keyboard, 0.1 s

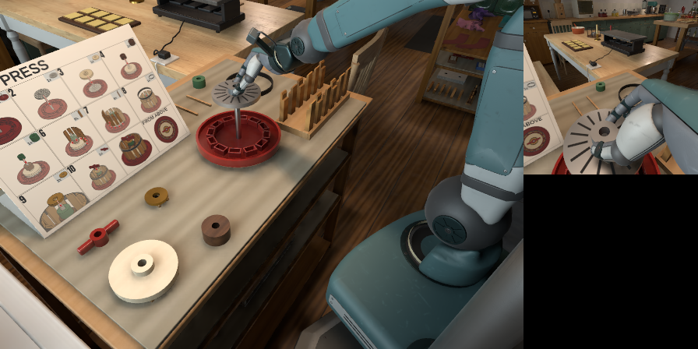R -56 394 723, -64 76 0, 0 0 100, 19, tips 15 23 124, 15 69 125, 6 45 63. Base. Camera 572, 0 68 73, 100 0 0

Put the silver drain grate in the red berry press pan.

> f13 x15
